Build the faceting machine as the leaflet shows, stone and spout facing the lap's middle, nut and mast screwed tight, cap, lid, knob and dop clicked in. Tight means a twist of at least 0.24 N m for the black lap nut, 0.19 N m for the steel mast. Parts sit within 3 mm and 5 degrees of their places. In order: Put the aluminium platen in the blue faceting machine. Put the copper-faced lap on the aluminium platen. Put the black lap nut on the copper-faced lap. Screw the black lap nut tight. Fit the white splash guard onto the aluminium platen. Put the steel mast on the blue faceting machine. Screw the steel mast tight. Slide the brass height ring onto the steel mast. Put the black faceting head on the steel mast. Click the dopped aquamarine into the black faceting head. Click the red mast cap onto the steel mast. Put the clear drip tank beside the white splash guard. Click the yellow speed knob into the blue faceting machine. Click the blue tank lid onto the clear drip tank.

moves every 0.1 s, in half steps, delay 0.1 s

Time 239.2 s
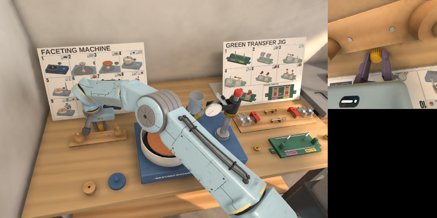C545 R439673387501600500402501482025e502596342

R514444497e524454502
R525420491500498500500
R536404486500498500500
R545390482500496500500
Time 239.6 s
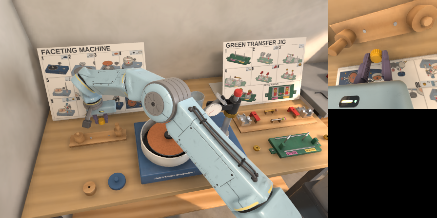C545 R444657385500600500402500480025e509582341

R547388482
R547386482500496500500
R549386481
R549386481499496498500e550430471
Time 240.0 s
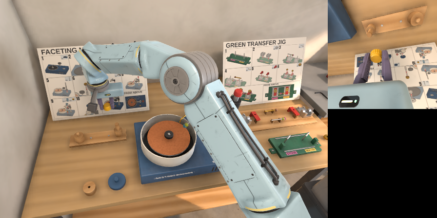C545 R455632381500600501402500478025e519562335

R551384480499496498500
R549386481497496499500
R550386479498496501500
R554394478500496500500
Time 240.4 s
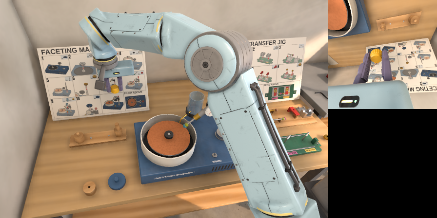C545 R466608377500600500403500475025e530548327

R562408476499496498500
R576434471499494498500
R593458466500494500500
R608478459500492500500e583442439
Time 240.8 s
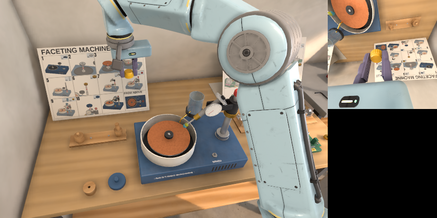C545 R482592371500600500404500471025e543536316

R614492458499492498500
R618500456499492498500
R618500453500492500500
R615498455500492500500
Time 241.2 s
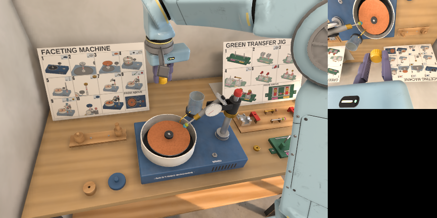C545 R507592361500600500406500466025e558525299

R618500456499492498500
R616500457499490498500
R616502457499490498500
R606508460500492500500
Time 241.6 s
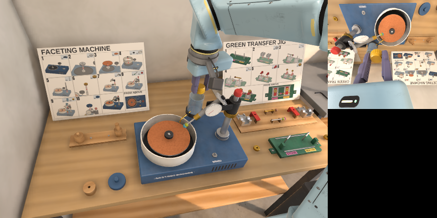C545 R533592351500600500409500460025e565521279

R593524466499494498500
R571552476501496497500
R547578485
R520600495500498500500
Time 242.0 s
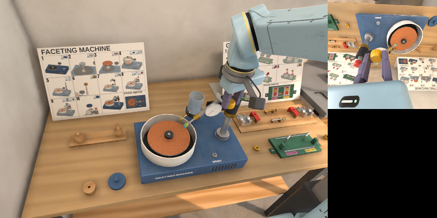C545 R549602346500600500410500457025e566520272

R507616501
R501624502
R498624501
R498618501e503520595
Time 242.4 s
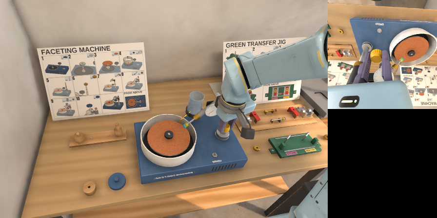C545 R549629345500600500410500456025e566522288

R498606501e503524595
R500582500e499524579
R498560501e494520559
R500536500
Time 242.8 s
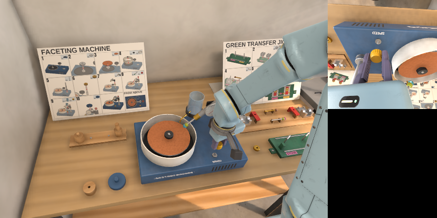C545 R549647345500600500410500456025e566527305

R500518500
R500506500
hold
hold
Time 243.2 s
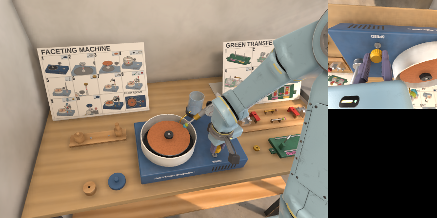C545 R549650345500600500410500456025e565528308

R500500500
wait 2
R500504500
R500508500
R502512499
R501514497
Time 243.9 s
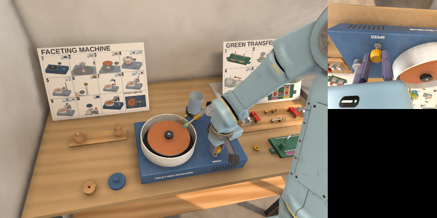C545 R549651345500600500410500456025e565529309

R501514497
R500512500
R500512500
R500512500
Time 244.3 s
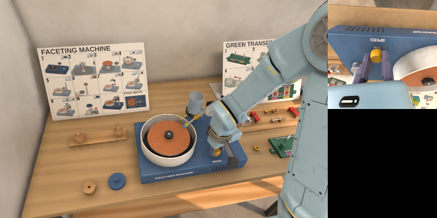C545 R549654345500600500410500456025e564530312

R500510500
R500512500
hold
hold
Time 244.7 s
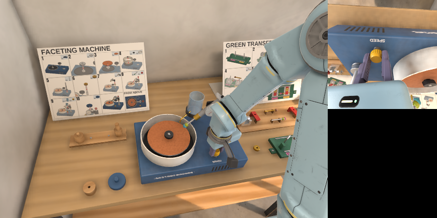C545 R549654345500600500410501456025e564530312

R501506497
R501500497
R501488497
R499476498
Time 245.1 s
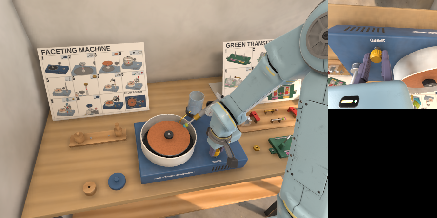C545 R550654345500600500410500456025e564530311

R500474500
R500482500
R500490500
hold
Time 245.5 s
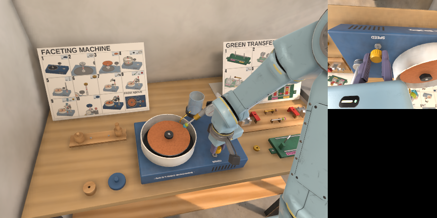C545 R549649345500600500410500456025e565528307

hold
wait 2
R500502500
R500506500
R500514500
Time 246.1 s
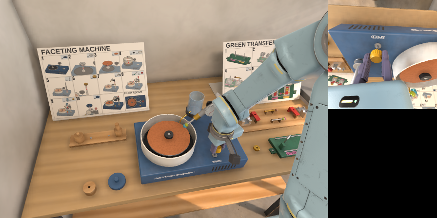C545 R549650345500600500410500456025e565528307

R500518500
R500518500
R500514500
R500512500
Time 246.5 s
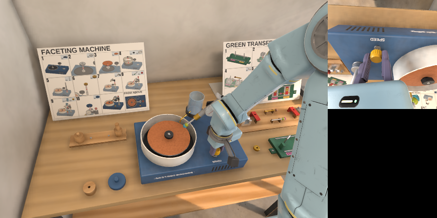C545 R549653345500600500410500456025e564529311

R500512500
R500510500
R500506500
hold
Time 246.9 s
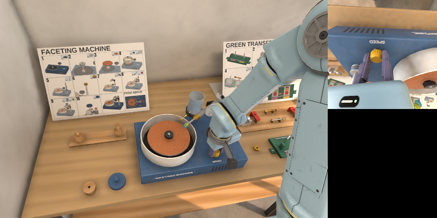C545 R549655345500600500410500456025e564530313

hold
R500502500
R500506500
R500510500
R500512500
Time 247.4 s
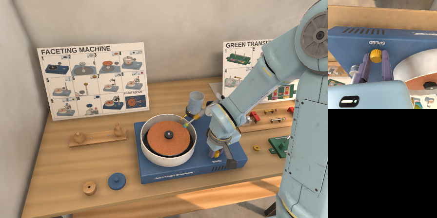C545 R549657345500600500410500456025e563531314

R500512500
R500516500
R500518500
R500520500498500501500
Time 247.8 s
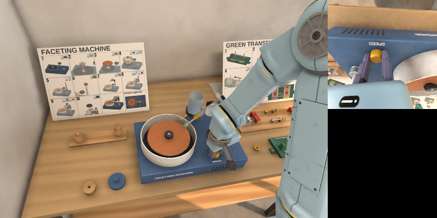C545 R549657345500600501410501456025e562531314

hold
hold
R500506500
R500496500
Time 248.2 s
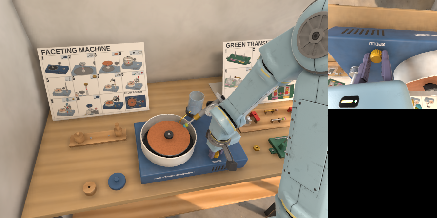C545 R549657345500600501410501456025e563531314

R500492500
hold
hold
R500492500500500500512
hold
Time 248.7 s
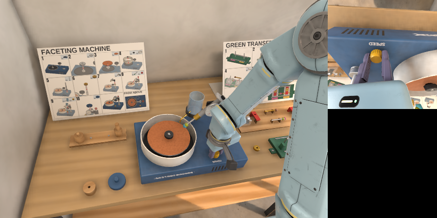C545 R549657345500600500410500456025e563531314

hold
hold
hold
R500500500
